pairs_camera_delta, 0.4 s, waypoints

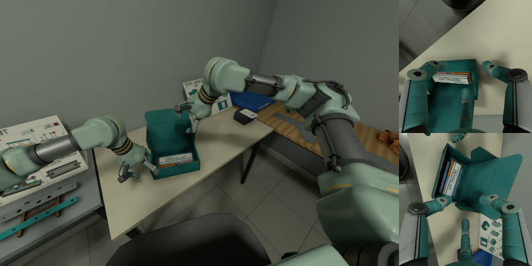R -44 -42 533, -43 46 78, -5 -87 49, 59, tips 0 -38 147, 33 19 146, -32 19 147. L -215 147 544, 20 65 73, -80 54 -27, 71, tips 0 44 147, 37 -22 147, -38 -21 147. Base. Camera 1413, 0 -76 -65

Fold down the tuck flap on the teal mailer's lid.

R: position x=-94 y=-52 z=+6 rotation rx=+9.4 ry=+9.9 rz=-11.7 grip=+1 thumb thumb_x=+0 thumb_y=+1 thumb_z=+0 index index_x=+0 index_y=+0 index_z=+0 middle middle_x=+0 middle_y=+0 middle_z=+0 | L: position x=-88 y=-2 z=+18 rotation rx=-9.0 ry=-11.3 rz=-34.0 grip=+1 thumb thumb_x=+0 thumb_y=+0 thumb_z=+0 index index_x=+0 index_y=+0 index_z=+0 middle middle_x=+0 middle_y=+0 middle_z=+0 | base forward=+0 left=+0 turn_left=+0.0
